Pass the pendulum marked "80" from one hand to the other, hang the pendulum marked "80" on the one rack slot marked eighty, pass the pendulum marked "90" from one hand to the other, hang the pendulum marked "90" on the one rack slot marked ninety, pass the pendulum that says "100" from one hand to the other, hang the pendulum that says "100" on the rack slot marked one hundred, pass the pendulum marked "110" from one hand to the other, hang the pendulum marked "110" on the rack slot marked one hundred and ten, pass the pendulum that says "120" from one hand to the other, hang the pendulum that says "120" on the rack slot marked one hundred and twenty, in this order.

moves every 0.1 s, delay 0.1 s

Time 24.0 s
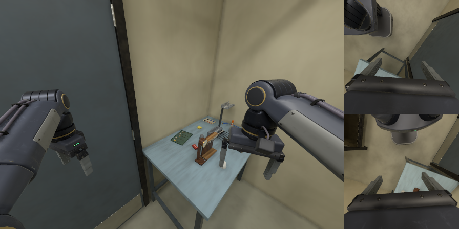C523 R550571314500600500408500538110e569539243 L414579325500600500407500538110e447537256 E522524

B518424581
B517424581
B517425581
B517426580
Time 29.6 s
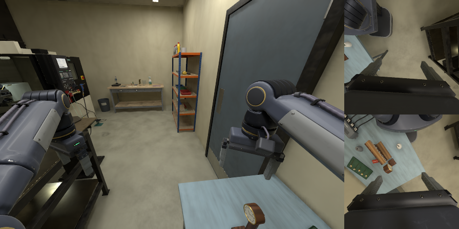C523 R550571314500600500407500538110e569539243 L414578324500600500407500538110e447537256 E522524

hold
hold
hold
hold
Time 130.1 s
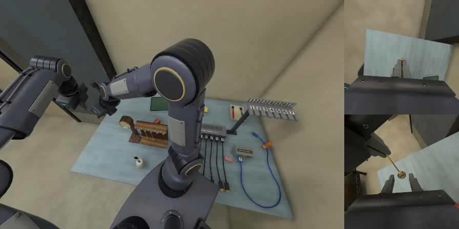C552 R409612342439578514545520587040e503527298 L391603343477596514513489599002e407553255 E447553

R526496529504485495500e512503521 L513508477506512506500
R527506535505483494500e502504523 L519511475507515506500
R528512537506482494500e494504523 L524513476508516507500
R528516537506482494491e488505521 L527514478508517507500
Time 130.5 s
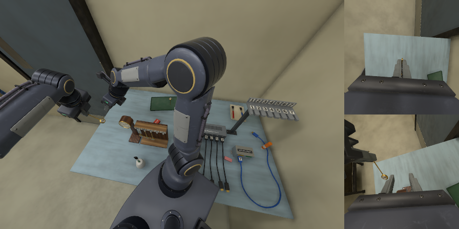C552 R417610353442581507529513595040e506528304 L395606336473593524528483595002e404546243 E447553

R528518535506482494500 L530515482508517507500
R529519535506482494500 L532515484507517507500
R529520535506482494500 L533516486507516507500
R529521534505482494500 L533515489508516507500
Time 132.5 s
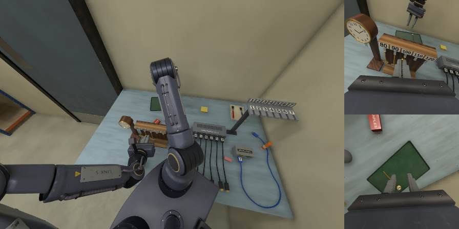C552 R479658421488599494415493553031e488564355 L464640324506549587600492497002e415550258 E447553

R529528528506483494500 L521513508505511505500e491530524
R526527526506484494500 L513509507503506503500e482531517
R520521519505487495500 L506505507e484525511
R514515512504491497500 L504504506501501500500e490518507
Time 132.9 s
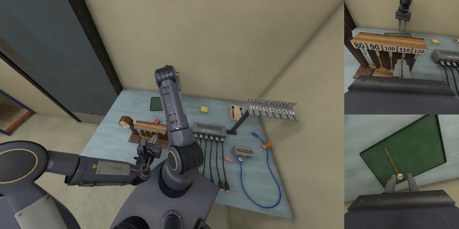C552 R490670432497600499405497530031e491576362 L473646327516543589598500482002e412562268 E447553

R507507505502496499500 Le496509504
hold
hold
L500500499
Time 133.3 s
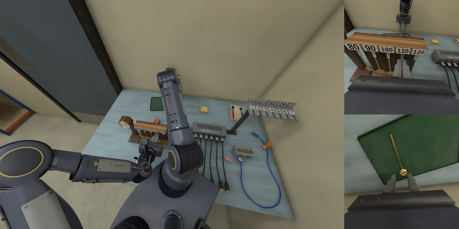C552 R494675436500600502402499522031e492580365 L474647329517542589598500481002e410567270 E447553

R500498499 L500500499
hold
R500498499
R500498499
hold
R500498499
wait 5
L501501499e493509502
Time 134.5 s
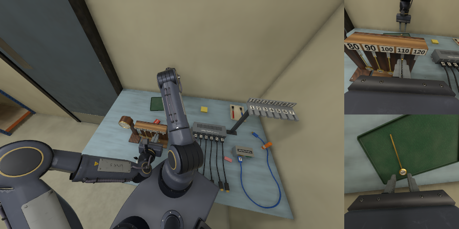C552 R494674436500600502403499522031e492580365 L474647329517542589598500481002e410567271 E447553

L501502500e486518503
L501504502e481526504
L501503503e480528504
L500502503e486524503
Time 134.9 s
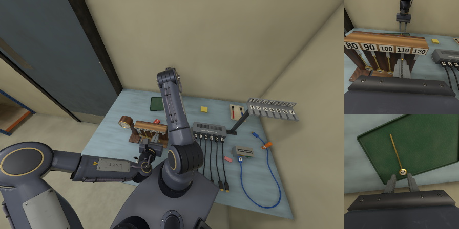C552 R494674436500600502403499522031e492580364 L475648330517543589598500482002e404576272 E447553

L501501503e493513502
L501502503497500501500e499500499
L501501502495500501500
L500500500496500501500
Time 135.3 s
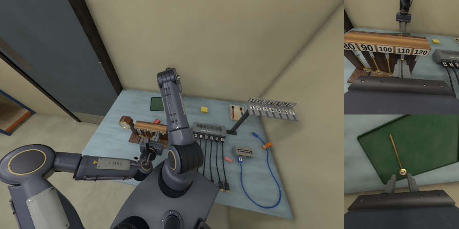C552 R494674436500600502403499522031e492580365 L475649332516544588598500482002e402578272 E447553

L500500501498500500500
hold
hold
R499505500500499500500 L500500500500500500514
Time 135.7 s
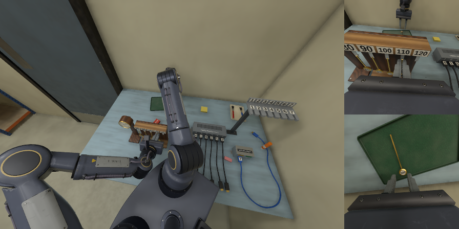C552 R494674436500600502403499522031e492580365 L475649332516547587598500481002e402576272 E447553

R497511500
R497513500500499500500
R498511500
R499509499
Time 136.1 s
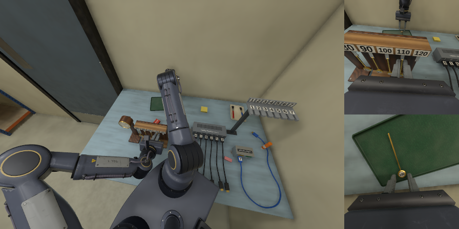C552 R493678437500600502402499521031e491583366 L475649332516547587598500481015e402576271 E447553

R500507499
hold
L500499498
hold
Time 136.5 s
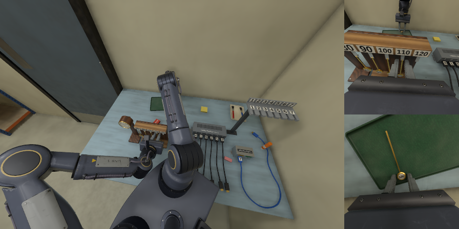C552 R493681437500600502402499521031e491585366 L475649332516547587598500481016e402576272 E447553

hold
R500500499500500500469
hold
hold
hold
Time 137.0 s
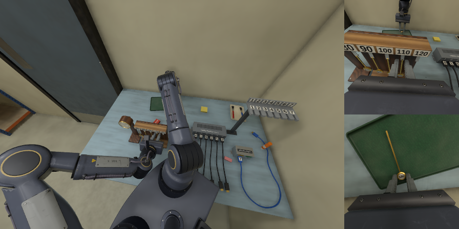C552 R493681437500600502402500521024e491585366 L475649332516547587598500481016e402576272 E447553

hold
hold
R499490498 L499496489
R497479497500501501500 L496492481500499500500
R488468489499506503500e494477490 L486487476498494497500
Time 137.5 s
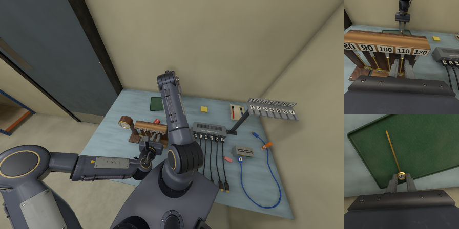C552 R493679437500600502402500521023e491585366 L475648329516547587598500481016e402576271 E447553

R478463481498512505500 L475483478495489494500
R468462473497515507500 L466478481493485492500
R465463469496516508500 L461477485493483491500e481474460
R463466467496517508500 L460476488493483491500e482475455
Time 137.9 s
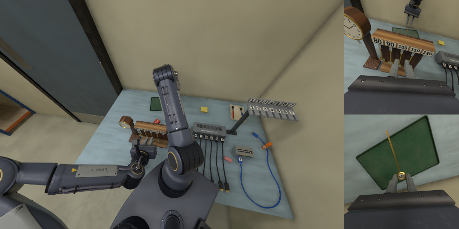C552 R483665429492600500407493537023e489573360 L464641322507553585600491498016e397568262 E447553

R462469467496517508500 L459477491493483491500
R461471465496516508500 L459476493493484491500
R460471464496517508500 L458476494492483490500
R460472463496517508500 L458476494492483490500
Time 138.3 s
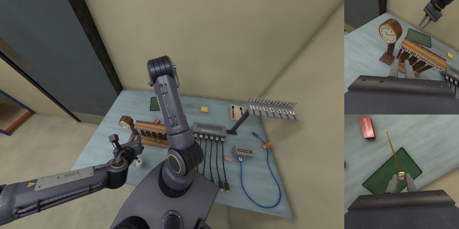C552 R465651414479598498422485561023e486555347 L444631318493562578594477526016e391554237 E447553

R461474464496516508500 L459477496493483491500
R460475463496516508500 L458477498493483491500e502486463
R460475462496517508500 L458476499493483491500e500491469
R461476462496517508500 L459477500492484491500e499496477
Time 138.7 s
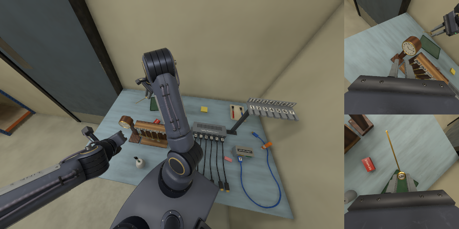C552 R451642402469595499439481577023e486547339 L429622318486570570583470547016e392548225 E447553

R462476462496516508500 L460477501492484491500e498499484
R462477461496516508500 L460478503493483491500e496502492
R462478460496516508500 L460477504493483491500
R462478459496517508500 L460478506492483491500
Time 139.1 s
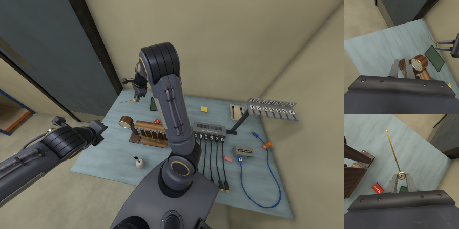C552 R435633386459591502461480590023e488539327 L413613319480579558565467568016e391548217 E447553

R463479459496517508500 L461477508492483491500
R464479459497517508500e503488469 L463478511493483491500
R466479458497516508500 L464478514493483491500
R466479457496516508500 L466479518493483491500
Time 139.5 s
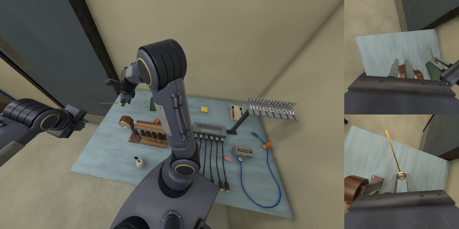C552 R419625370450586509485482597023e490533315 L397604324480588544543468585016e390550221 E447553

R468480457496516508500 L469479522493483491500
R471481457496516507500 L474482528493484492500
R474480457497516507500 L478484531493484492500
R481484465497513506500 L487490527495487494500
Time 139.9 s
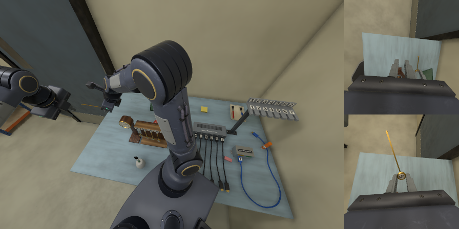C552 R405616351444581518513487598023e491529298 L384596336484595527515475596016e392556243 E447553

R488489475498509504500 L494494520497491496500
R494494486499504502500 L498497511
R498497494500501501500
L500499499500499501500
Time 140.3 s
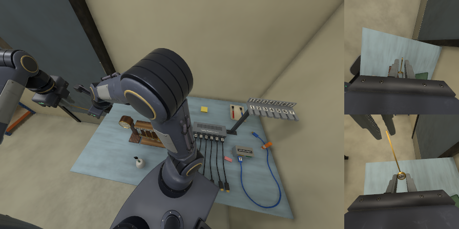C552 R401613344442579521521489597023e490528291 L382594341486596523506478597016e396559252 E447553

R501499499
hold
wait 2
R501500499
R501501499
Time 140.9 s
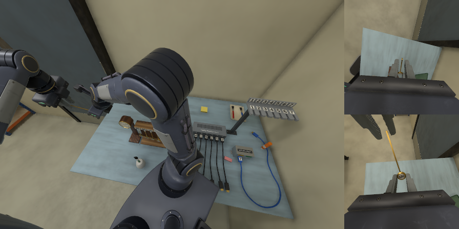C552 R401613344442579521521490597023e491528291 L382594341485596523506478597016e396559253 E447553

hold
hold
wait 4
R501499499 L504507501
L506514502
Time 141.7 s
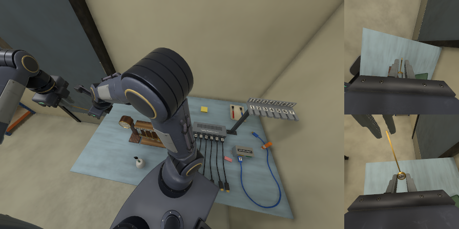C552 R402614344442579521521490597023e491528291 L382594341485596523506478597016e396559253 E447553

L505517502e493507501
L502513502
L501508501
hold
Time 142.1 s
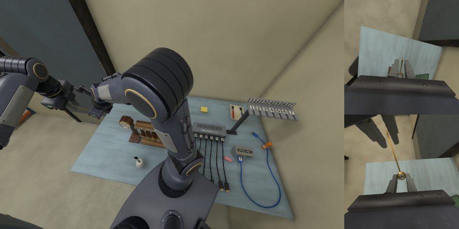C552 R402614344442579521521490597023e491528291 L384600342485596523505478597016e394561253 E447553

hold
hold
L501499499500500500484
hold
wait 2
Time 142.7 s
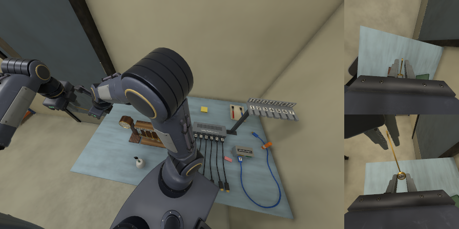C552 R402614344442579521521490597023e491528291 L384601343485596523506478597016e394562253 E447553

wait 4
R501499499500500500517
hold
hold
hold
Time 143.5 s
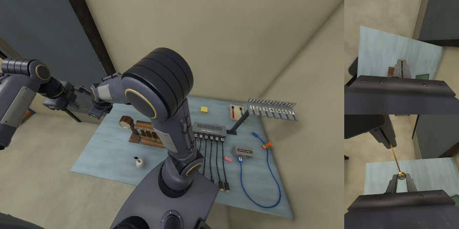C552 R402614344442579521521490597023e491528291 L384601343486596523505478597002e394562253 E447553

hold
hold
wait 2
R504492497
R508484496 L501500497501501500500
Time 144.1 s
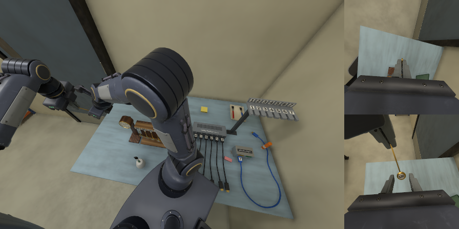C552 R402614344442579521521490597040e491528291 L384601343485596523506478597002e394562253 E447553

R511478493498496501500 L502502489503504502500
R513477493496491502500 L503505480505508505500
R515477495494487502500 L510511474506513507500
R516480498493486502500 L520515473507515508500
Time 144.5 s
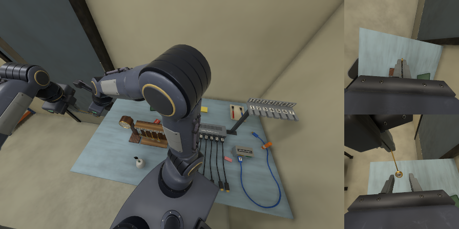C552 R406605342439578513513494599040e503527295 L384603338483594528514474595002e390558241 E447553

R515486500494488502500 L528517475507517508500
R513493500496492502500 L533517479508517508500e496491466
R507497500498496501500 L535517484508517508500e498494475
L538517486508517508500e501493481
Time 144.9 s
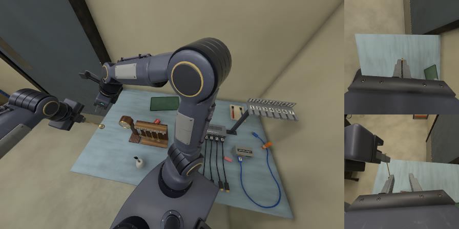C552 R411601342436577499499501600040e509527302 L394609329480589541536468588002e388554229 E447553

L538516489507516508500e503493487
L539516491508516509500
L540516493508517509500
L540516494508517509500
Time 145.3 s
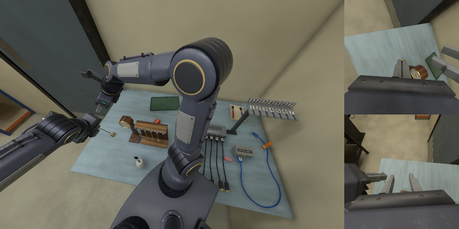C552 R412600342436577498498501600040e510527302 L409616325481581555559465572002e389551223 E447553

L541516496508517508500
L541516496508516508500e501502513
L541516497508516508500
L542516498508517509500
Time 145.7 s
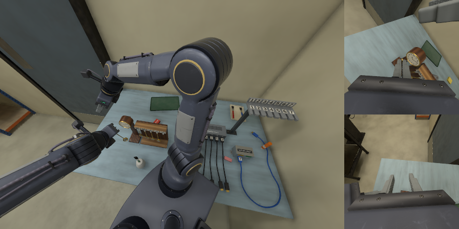C552 R411600343436577498498501600040e509527302 L425623323486572568578466552002e391549225 E447553

L542516499508517509500
L542515499508517509500
L543515499508517509500
L544515500508517509500e500523539
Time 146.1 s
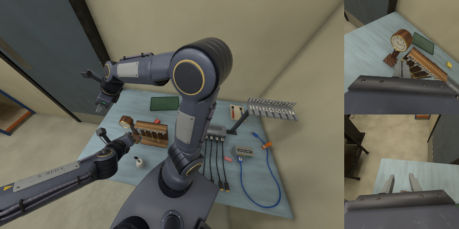C552 R411601343436577498498501600040e509527302 L442630323495562578592472528002e391553237 E447553

L543515501508516508500
L542515502508516508500
L543516502509517509500
L543516503509517509500
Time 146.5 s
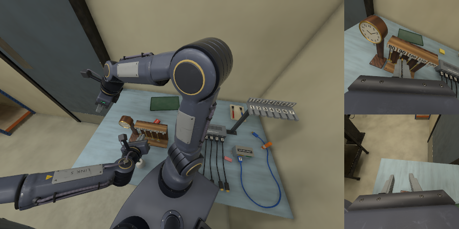C552 R411600343436577498498501600040e509527302 L459636323507553584598482503002e393562253 E447553

L542516504508516508500
L539516506508516508500
L532514506506513507500e513522525
L522510506504509505500e505522517
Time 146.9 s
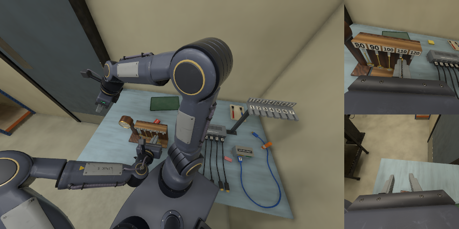C552 R411600342436577498498501600040e509527302 L476643325521545587598495479002e400572268 E447553

L514507506e500522512
L508506506e498520508
L504503503e498512504
Le499505501
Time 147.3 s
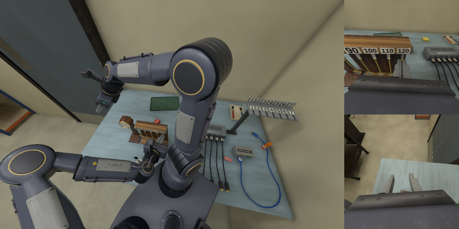C552 R411601342436577498498501600040e509527302 L483647328526543586596500471002e402581274 E447553

hold
hold
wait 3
L500502499e490519501
L500503500e482540501
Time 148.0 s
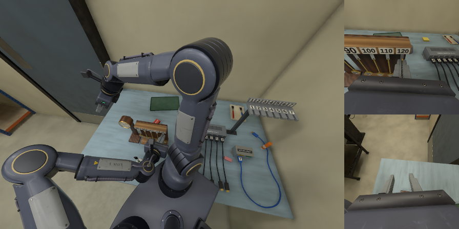C552 R411600342436577498498501600040e509527302 L483647328526543587596500471002e402582274 E447553

L501505501e477561500
L501503503e477569496
L501502503e486550496
R501499498 L501500504e495521498
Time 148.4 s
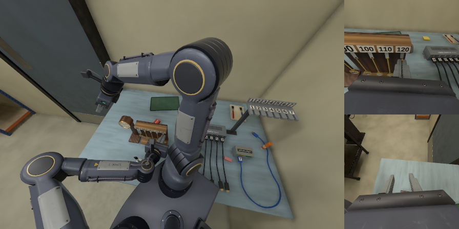C552 R411600342436577498498502600040e509527302 L484649329526543586596500471002e394603274 E447553

L501500505496500501500e502496501
L501501505492500502500
hold
L502500506
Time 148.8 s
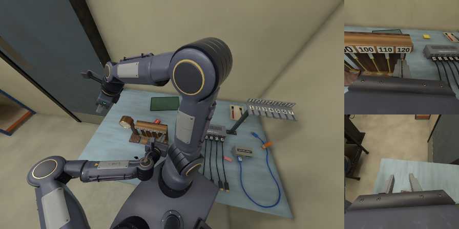C552 R412601343436577498498501600040e509527303 L484650330526548584596500471002e393606274 E447553

hold
hold
L501499501
L500498497
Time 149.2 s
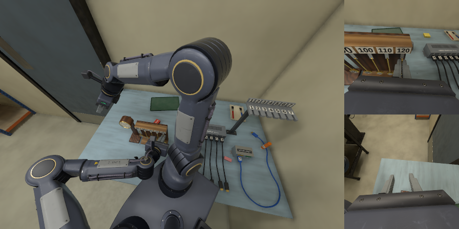C552 R411601343436577498498501600040e509527303 L484650330526549583596499471002e393605274 E447553

L499496496
L499494495
L499495497
hold
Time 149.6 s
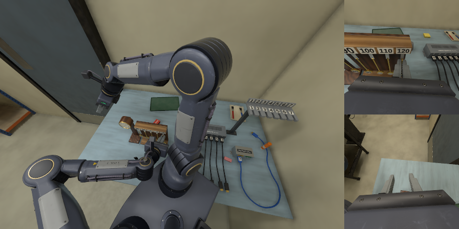C552 R411601342436577498498502600040e509527302 L483649328525549583596500471002e392604273 E447553

hold
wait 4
L501500500
L501502501
L501504502
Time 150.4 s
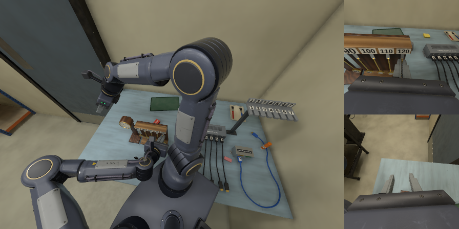C552 R412601342436577498498501600040e509527302 L483648328525549583596500471002e393603273 E447553

L501503503
L502501503
L502500503
L502500503
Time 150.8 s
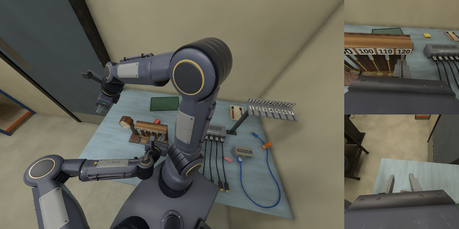C552 R412601342436577498498501600040e509527302 L484650330526549583596500471002e393604274 E447553

L501500502500500500500
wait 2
L500499500
L500499500500500500514
hold
L500499499
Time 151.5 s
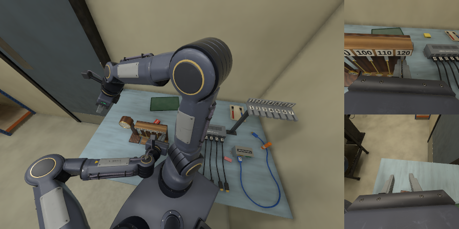C552 R411601342436577498498501600040e509527302 L484650331526550583596499471002e393604274 E447553

hold
hold
hold
hold
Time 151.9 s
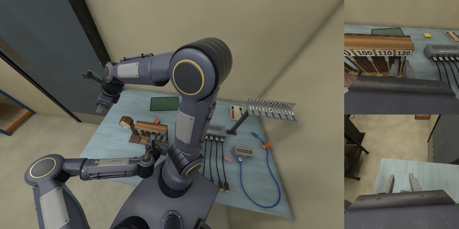C552 R411601342436577498498501600040e509527302 L484650331526550583596499471016e393604274 E447553

hold
hold
hold
hold
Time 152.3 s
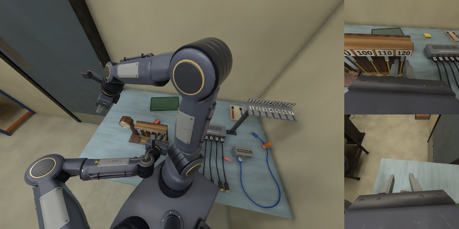C552 R412601342436577498498501600040e509527302 L484650331526550583596499471016e393604274 E447553

hold
hold
hold
hold
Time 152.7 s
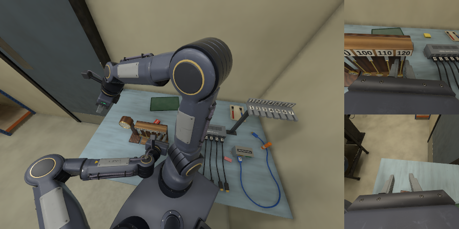C552 R412601342436577498498501600040e509527302 L484650331526550583596499471016e393604274 E447553

hold
L498497492e495502496
L495493484e492499493
L492489478e489494490
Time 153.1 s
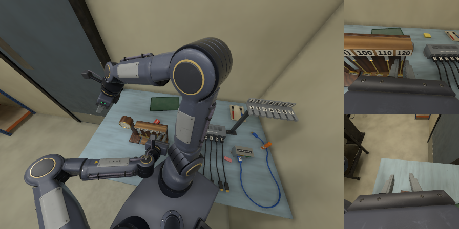C552 R411600342436577498498502600040e509527302 L484648329526550583596499471016e392603273 E447553

L488485478e486488486
L480481480e480482477
L472474483e473476466
L474475487e476477466
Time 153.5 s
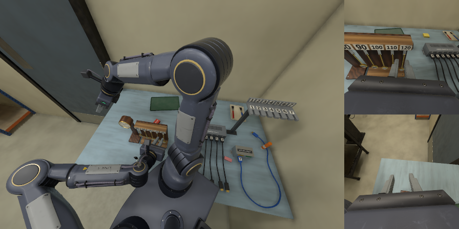C552 R411601342436577498498501600040e509527302 L477642321526549583596499471016e384596264 E447553

L481482491e482483472
L490490495
hold
hold
